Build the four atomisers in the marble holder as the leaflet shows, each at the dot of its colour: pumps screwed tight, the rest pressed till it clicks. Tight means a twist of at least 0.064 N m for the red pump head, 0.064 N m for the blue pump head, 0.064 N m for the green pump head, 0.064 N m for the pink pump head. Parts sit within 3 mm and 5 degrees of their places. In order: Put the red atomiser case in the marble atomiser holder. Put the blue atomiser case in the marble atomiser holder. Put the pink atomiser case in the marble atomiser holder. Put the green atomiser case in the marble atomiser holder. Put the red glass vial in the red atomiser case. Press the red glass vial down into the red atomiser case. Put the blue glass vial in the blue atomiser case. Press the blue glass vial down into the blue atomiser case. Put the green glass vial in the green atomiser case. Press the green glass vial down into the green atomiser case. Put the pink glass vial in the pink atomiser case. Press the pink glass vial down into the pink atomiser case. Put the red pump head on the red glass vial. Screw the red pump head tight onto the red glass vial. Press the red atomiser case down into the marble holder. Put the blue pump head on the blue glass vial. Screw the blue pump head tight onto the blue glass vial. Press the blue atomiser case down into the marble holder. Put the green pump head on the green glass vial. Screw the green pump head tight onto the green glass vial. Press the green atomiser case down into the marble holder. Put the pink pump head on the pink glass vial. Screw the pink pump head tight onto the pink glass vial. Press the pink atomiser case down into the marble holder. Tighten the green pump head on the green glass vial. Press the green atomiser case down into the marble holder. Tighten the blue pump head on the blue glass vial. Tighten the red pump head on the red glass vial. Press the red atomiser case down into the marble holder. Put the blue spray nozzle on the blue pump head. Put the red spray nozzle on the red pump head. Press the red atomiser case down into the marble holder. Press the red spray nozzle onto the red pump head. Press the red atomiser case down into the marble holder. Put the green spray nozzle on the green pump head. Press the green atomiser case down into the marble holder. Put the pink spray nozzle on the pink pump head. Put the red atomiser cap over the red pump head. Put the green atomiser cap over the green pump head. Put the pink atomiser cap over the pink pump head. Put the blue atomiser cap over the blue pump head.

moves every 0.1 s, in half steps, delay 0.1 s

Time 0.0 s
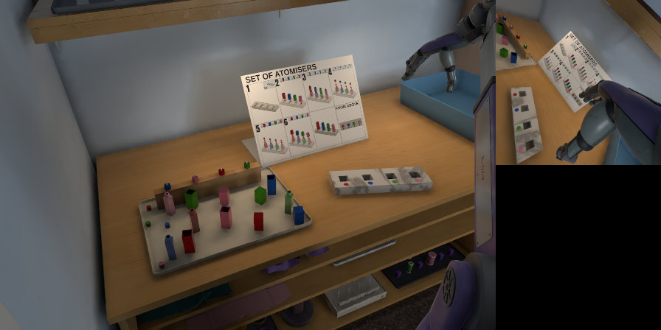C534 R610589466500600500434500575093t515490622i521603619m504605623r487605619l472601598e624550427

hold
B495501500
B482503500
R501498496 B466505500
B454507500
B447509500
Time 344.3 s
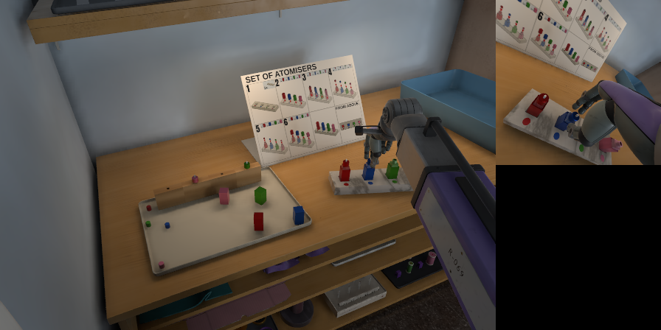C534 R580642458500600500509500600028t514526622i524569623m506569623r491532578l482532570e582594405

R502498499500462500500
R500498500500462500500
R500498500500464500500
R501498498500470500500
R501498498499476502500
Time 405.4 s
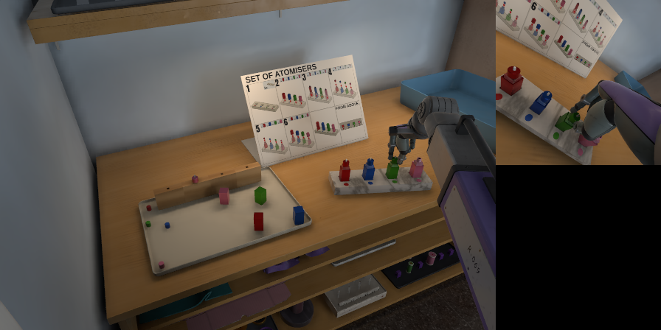C534 R598641458500600500498500600000t506537622i524559622m506538589r491532581l482533572e598595405

R501498498t509503499i495497499
Rt508504499i495496499
Rt507505498
Ri498495499
Rt503498500i499502500
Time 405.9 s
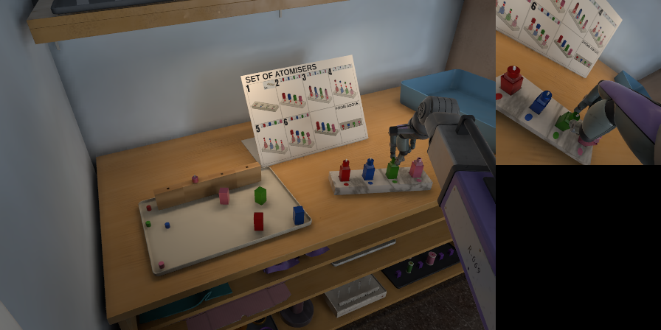C534 R598641458500600500498500600001t514534622i516563622m506538589r491532581l482533572e598595405

Rt502495500i499505500
Rt499495500
Rt494497500i505502500
Rt488502500i511498500
Rt486506500i513495500
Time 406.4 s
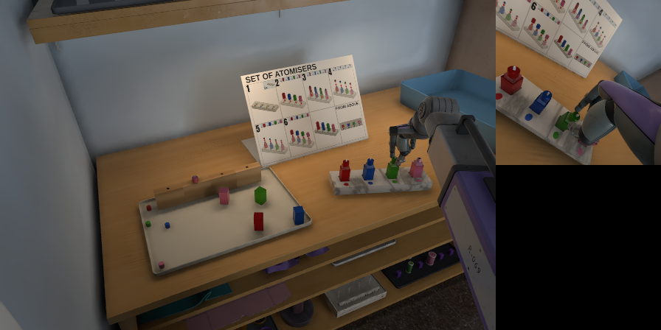C534 R598641458500600500498500600008t514530622i516567622m506538589r491532581l482533572e598594405

Rt490508500i509493500
Rt497508499i502493499
Rt503508499i497493499
Rt506508499i495493499
Rt506506499i497496499
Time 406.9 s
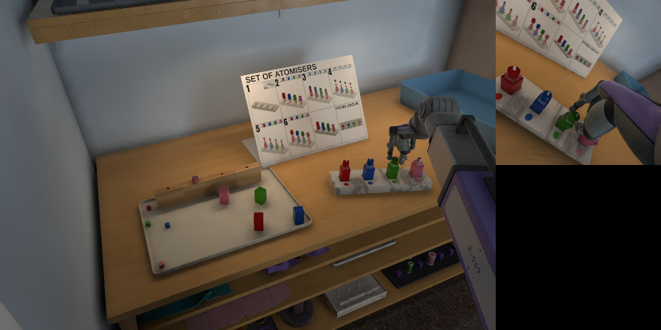C534 R598641458500600500498500600000t503537622i527558622m506538589r491532581l482533572e598594405

Rt505505499i497497499
Rt506504499i497498500
Rt507503498i496499499
Rt508503498i495498499
Rt508503498i495497499
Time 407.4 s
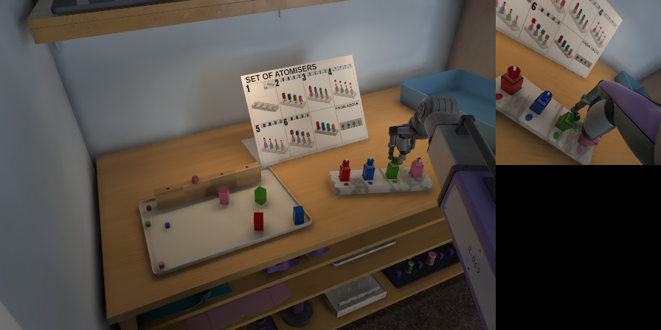C534 R598641458500600500498500600000t507536622i523560622m506538589r491532581l482533572e598594405

Rt508504499i495497499
Rt507505499i496496499
Rt506505498
Rt503499500i498501500
Rt502496500i499504500
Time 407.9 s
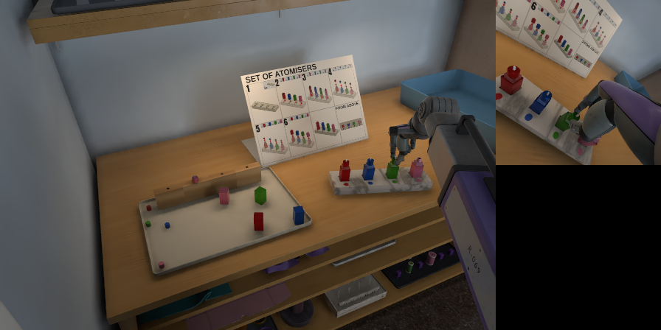C534 R598641458500600500498500600001t514534622i516563622m506538589r491532581l482533572e598595405

Rt501495500i499505500
Rt497496500i503503500
Rt490500499i508500499
Rt486505499i512496499
Rt487507500i511494500
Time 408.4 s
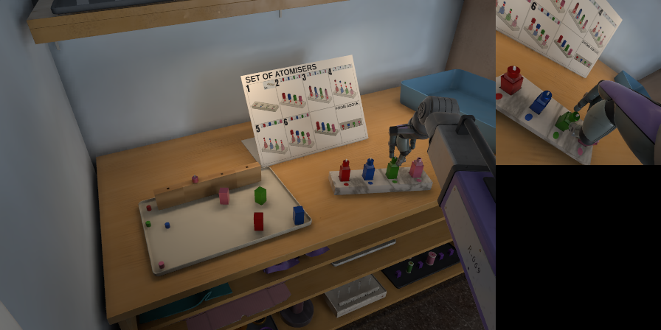C534 R598641458500600500498500600007t510530622i521566622m506538589r491532581l482533572e598594405

Rt495507500i506493500
Rt502507500i500493499
Rt506508499i496492498
Rt507506500i496495499
Rt505505499
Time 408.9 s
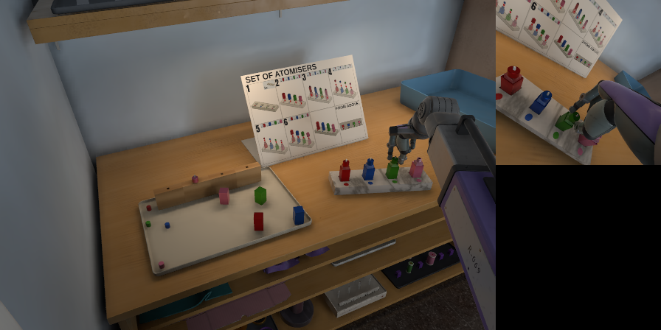C534 R598641458500600500498500600000t503537622i527557622m506538589r491532581l482533572e598594405

R501500498t505504499i497498500
Rt506504498i496498499
Rt507503498i495499499
Rt508503498i495498499
Rt508504498i495497499
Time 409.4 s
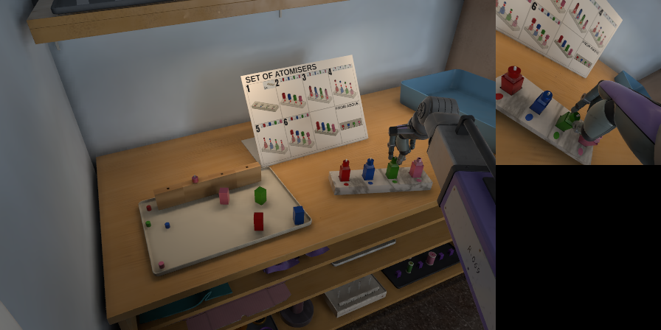C534 R597642458500600500498500600000t508536622i522561622m506538589r491532581l482533572e598595405

Rt508504499i495496499
hold
Rt503499500i497500500
Rt502497500i499503500
Rt501495500i499504500
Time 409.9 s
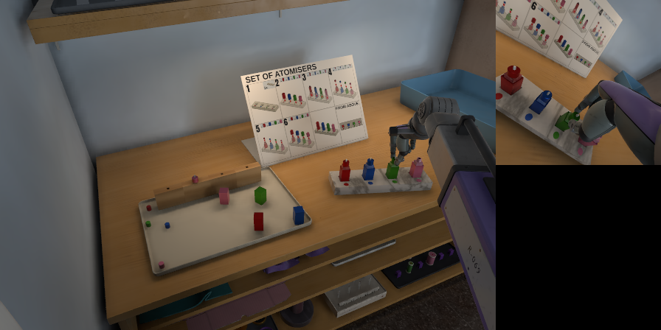C534 R598642458500600500498500600002t515534622i515564622m506538589r491532581l482533572e598595405

Rt498496500i501503500
Rt492498500i506501500
Rt487503500i511497500
Rt487506500i513494500
Rt492508499i508493499
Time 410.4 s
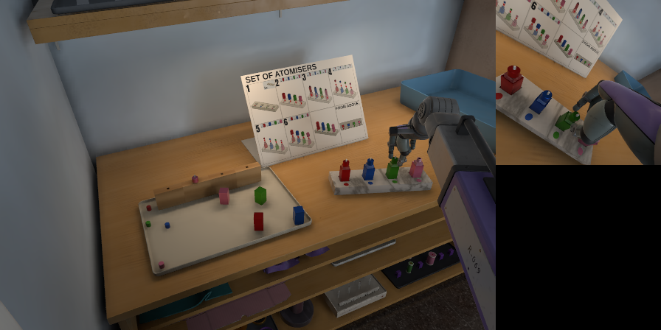C534 R598642458500600500498500600007t509530622i521566623m506538589r491532581l482533572e598595405

Rt499508499i502493499
Rt504508499i496493499
Rt506508499i495494499
Rt506505499i497496499
Ri497497499
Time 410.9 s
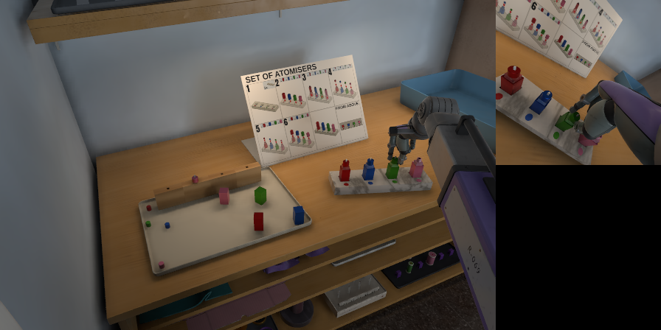C534 R598642458500600500498500600000t504538622i526557622m506539589r491532581l482533572e598595405

Rt506504499i497498499
Rt507503499i496499499
Rt508503498i495499499
Rt509504498i495499499
Rt509504498i495497499
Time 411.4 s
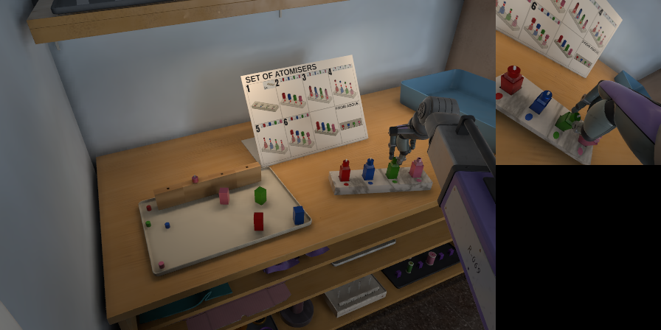C534 R598642458500600500498500600000t509535622i521560622m506538589r491532581l482533572e598595405

Ri496496499
Rt506505498
Rt502498500i498502500
Rt501495500i499506500
Rt500495500
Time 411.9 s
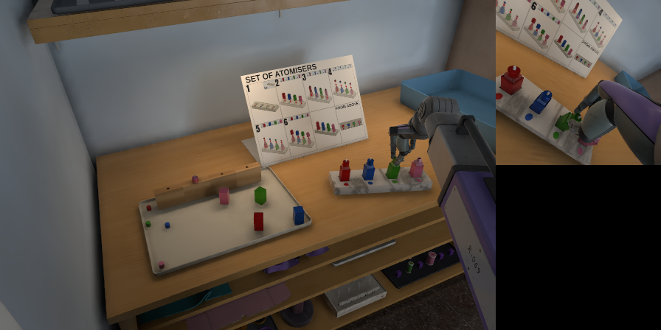C534 R598642458500600501498499600001t516534622i516562622m506538589r491532581l482533572e598595405

Rt495497500i504504500
Rt489501500i509499500
Rt486505500i513495500
Rt489508500i510493500
Rt496508500i504493500
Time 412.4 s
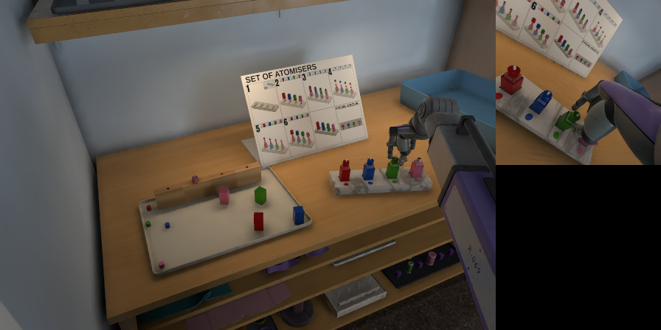C534 R598642458500600500498500600004t504532622i526564622m506538589r491532581l482533572e598595405

Rt502508499i498493499
Rt506508499i496493498
Rt506506499
Rt506505499i498498499
Rt506504499i497499500
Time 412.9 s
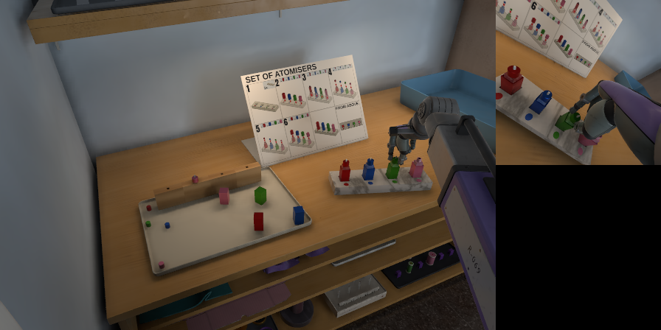C534 R598642458500600500498500600000t504537622i526556621m506538589r491532581l482533572e598595405

Rt507504499i496499500
Rt507503498i495499499
Rt509503498i495498499
Rt509504498i495497499
Rt509505498i496496499
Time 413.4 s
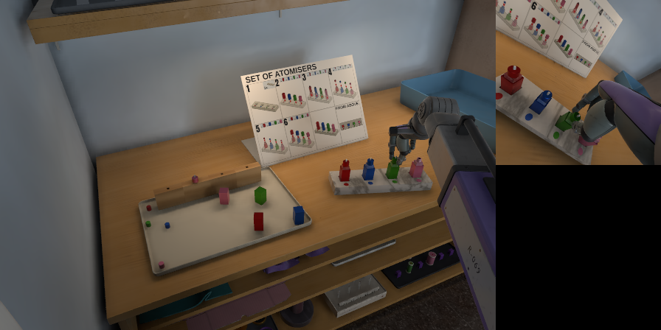C534 R598642458500600500498500600000t508535622i521561622m506538589r491532581l482533572e598595405

hold
Rt504499500i498501500
Rt502496500i498504500
Rt502495500i499505500
Rt498497500i502503500
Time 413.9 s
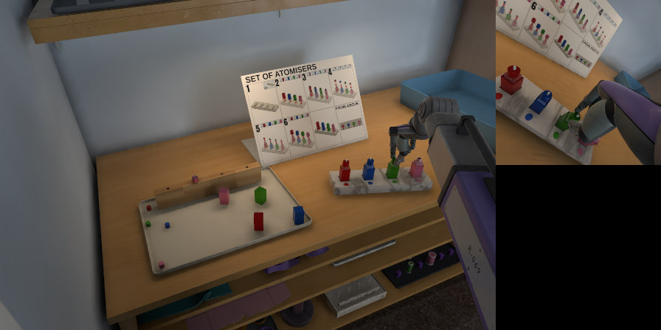C534 R598642458500600500498500600005t516532622i515565623m506538589r491532581l482533572e598595405

Rt491500500i507500500
Rt486504500i512496499
Rt487507499i512494499
Rt493507499i507494499
Rt500507499i500493499
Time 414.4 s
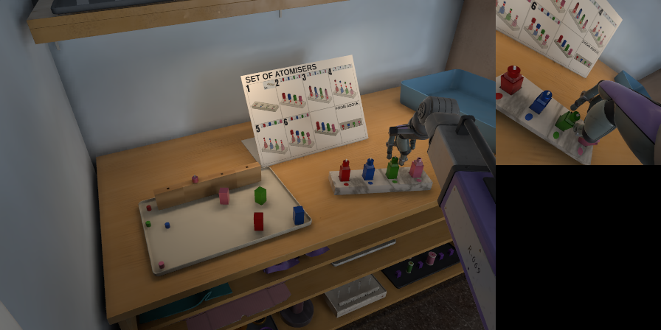C534 R598642458500600500498500600001t502534622i528562622m506538589r491532581l482533572e598595405

Rt505507500i496493499
Rt506507500i496493499
Rt505505500i497497500
Rt505505499i497499500
R500500500t507504499i497499500
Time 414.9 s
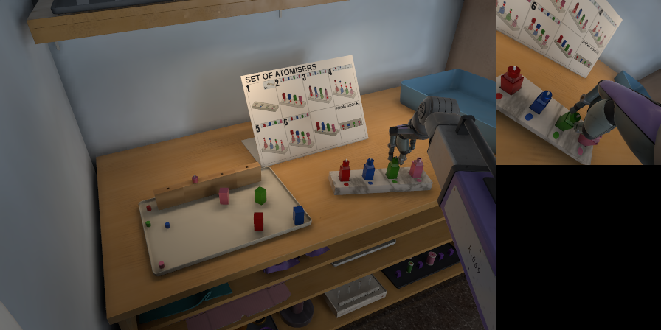C534 R598642458500600500498500600000t504537622i525556622m506539589r491532581l482533572e598595405

Rt508504498i496500499
Rt509504498i495500499
Rt510504498i495499499
Rt509505498i495498499
Rt508505498
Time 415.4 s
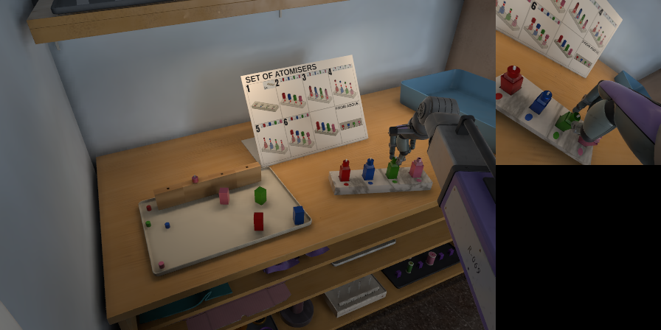C534 R598642458500600500498500600000t510534622i519561622m506538589r491532581l482533572e598595405

hold
Rt504498500i498503500
Rt504495500i499505500
Rt500495500
Rt494498500i505502500
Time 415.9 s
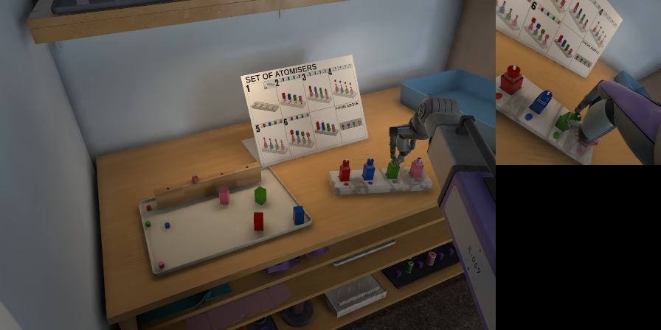C534 R598642458500600500498500600006t516531622i515565622m506538589r491532581l482533572e598595405

Rt488502500i510498500
Rt486506500i513495500
Rt491507500i509493500
Rt497508499i503493499
Rt503508499i497493499
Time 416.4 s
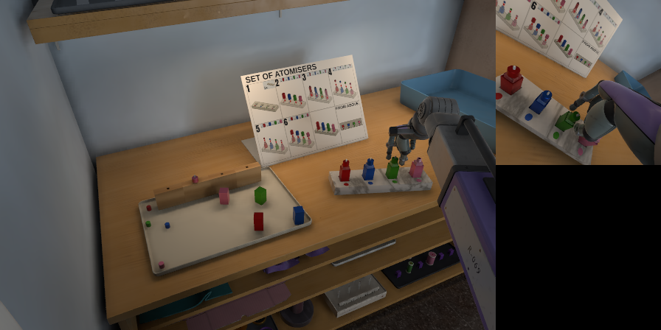C534 R598642458500600500498500600000t501535622i529561622m506538589r491532581l482533572e598595405

Rt506508499i496493499
Rt506506499i496496499
Rt506505499
Rt506504499i497499500
Rt507504499i496500500
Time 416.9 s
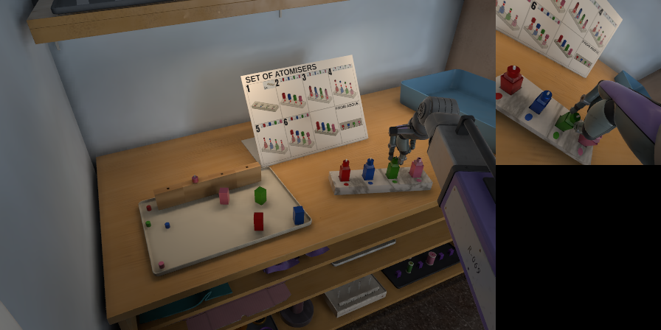C534 R598642458500600500498500600000t504537622i525556622m506538589r491532581l482533572e598595405

Rt508504498i495500499
Rt510503498i495499499
Rt510504498i495499499
Rt508504498
Rt505504499
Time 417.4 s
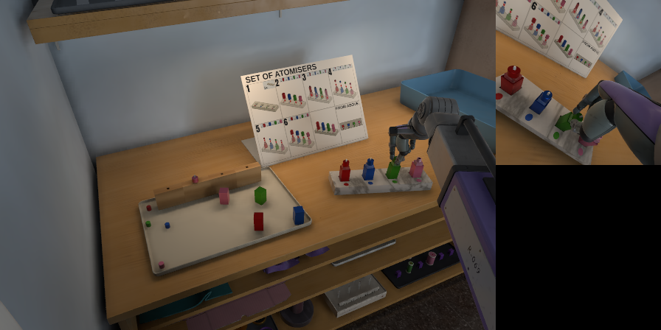C534 R597642458500600500498500600000t513536621i518560622m506538589r491532581l482533572e598595405

Rt502502499
Rt501497500i499503500
Rt500492501i498507501
Rt500492501
Rt499494501
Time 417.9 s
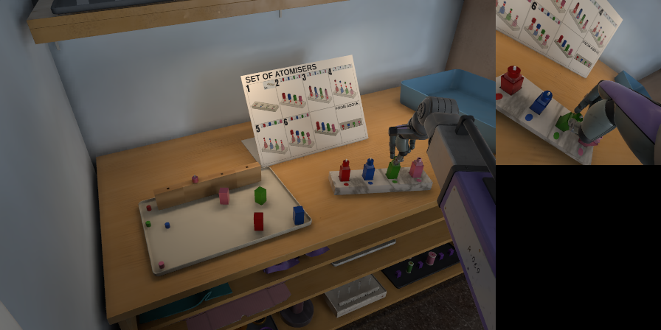C534 R598642458500600500498500600003t517533621i516565622m506538589r491532581l482533572e598595405

hold
Rt499499500i501501499
Ri500500501
Ri500499500
Rt499499500m500499498r500499497l500499499
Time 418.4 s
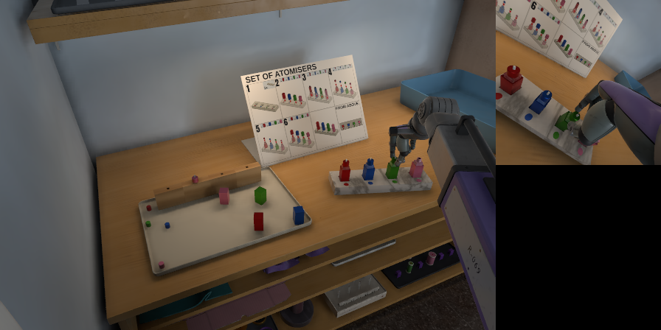C534 R598642458500600500498500600008t516529622i516567622m506538589r491532581l482533572e598595405

Ri500499500
Rr500499497
R501494498500492500500
R500488500500484500500i500501500
R500482500500476500500
R500478500500470500500
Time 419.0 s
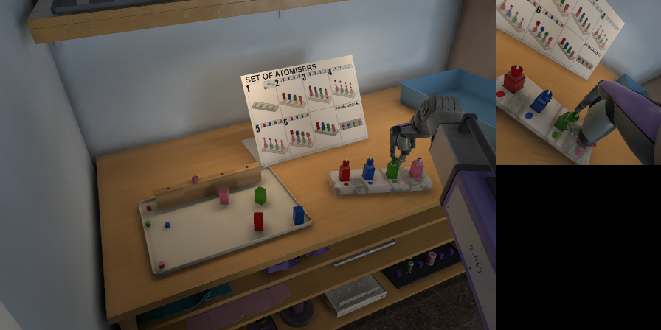C534 R598640458500600500491500600008t515528622i515567623m506537587r491532579l482532570e599594405

R500476500500466500500
R500478500499466502500i500499500
R502482501499474502500
R500486500500482500500
R500492500500490500500i499500500
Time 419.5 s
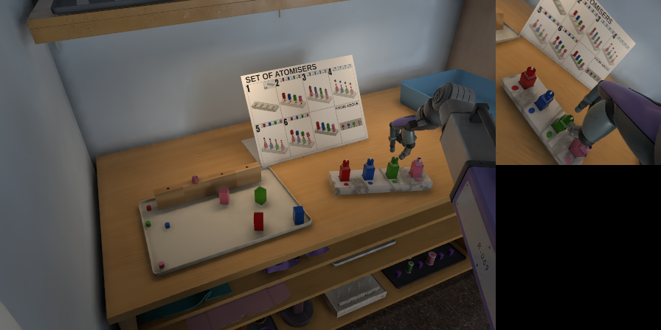C534 R598636458500600500467500594008t515528622i515566623m506537587r491532579l482532570e605590408

hold
Ri500501500
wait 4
Rt500495501i501504500m500502505
Rt500483503i500518500m499515522
Rt500472502i503525499m499535533
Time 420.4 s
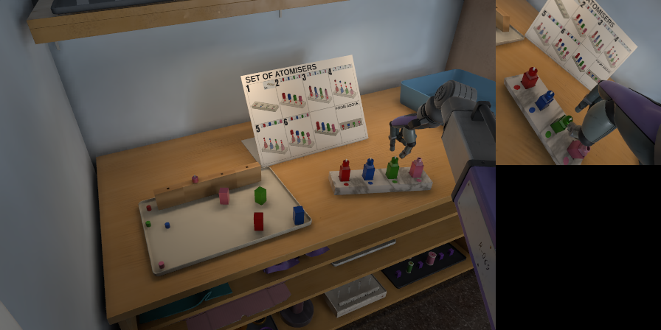C534 R598635458500600500464500593010t515528622i515568623m506537588r491532579l482532570e606589409

Rt501470500i507529497m500553530
Ri506519497m501548516
Ri505512497
Rt500494498m501515499
Ri502503499m501510499
